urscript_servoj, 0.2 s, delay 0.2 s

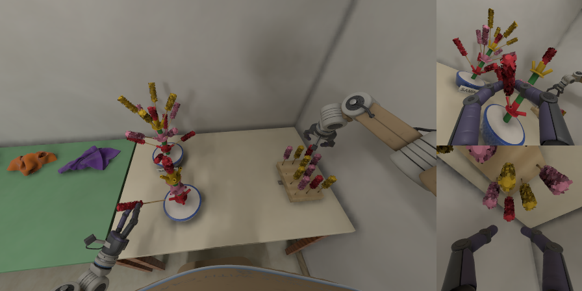R joints 59 38 -51 53 -62 -50 33, 547 -490 220, 33 -33 -88, 71 70 0, 41, tips 0 -29 146, 0 28 147. L joints -14 16 -1 60 -35 61 116, 344 256 186, 86 -44 25, -50 -64 58, 14, tips 0 15 146, 0 -15 146. Torso joints 637. Base. Head -6 49. Camera 93 -8 764, 66 -7 -75, -10 -99 0
servoj([1.0282, 0.6667, -0.8814, 0.9208, -1.0809, -0.8648, 0.5785]) # right
rq_move(173) # right
set_thumb([0.000, -0.029, 0.146]) # right
set_index([0.000, 0.028, 0.147]) # right
servoj([-0.2471, 0.2828, -0.0227, 1.0467, -0.6151, 1.0724, 2.0268]) # left
rq_move(227) # left
set_thumb([0.000, 0.015, 0.146]) # left
set_index([0.000, -0.015, 0.146]) # left
set_torso([0.637])
set_base([0.000, 0.000, 0.0000])
set_head([-0.1003, 0.8489])

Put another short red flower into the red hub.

servoj([1.0043, 0.6322, -0.9341, 0.8132, -0.9291, -0.7982, 0.4669]) # right
rq_move(191) # right
set_thumb([0.000, -0.027, 0.146]) # right
set_index([0.000, 0.025, 0.147]) # right
servoj([-0.2048, 0.2850, -0.0652, 0.9787, -0.6174, 1.1125, 2.0317]) # left
rq_move(254) # left
set_thumb([0.000, 0.007, 0.143]) # left
set_index([0.000, -0.004, 0.141]) # left
set_base([0.000, 0.000, 0.0001])
set_head([-0.1018, 0.8500])
